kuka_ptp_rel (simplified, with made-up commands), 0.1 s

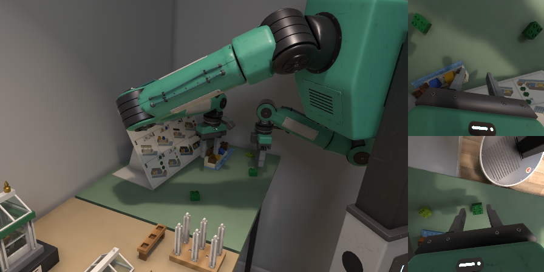R joints 18 2 -53 101 16 -110 -12, 404 42 66, -1 -2 -100, -93 37 1, 50. L joints 41 50 -70 113 55 -84 71, 462 237 93, 0 0 -100, -20 98 0, 50. Torso joints 790. Base. Camera -521 694 608, 85 -37 -38, -37 -93 7

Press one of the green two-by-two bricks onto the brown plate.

R: PTP_REL {A1 0.20, A2 -0.47, A3 -0.17, A4 -1.08, A5 -0.13, A6 0.62, A7 -0.01}
L: PTP_REL {A1 -1.85, A2 4.04, A3 -0.52, A4 3.28, A5 -0.94, A6 2.28, A7 -2.92}
